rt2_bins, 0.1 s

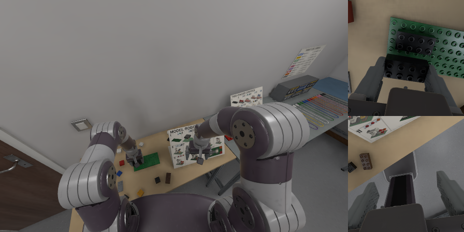R 326 -129 268, 0 0 -100, 0 -100 0, 94. L 392 252 63, 0 1 -100, 30 -95 -1, 63. Base. Camera 24 -1 867, 72 -1 -69, -1 -100 0

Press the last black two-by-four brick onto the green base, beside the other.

0 128 128 128 128 128 128 0 129 127 123 128 128 128 107 128 128 128
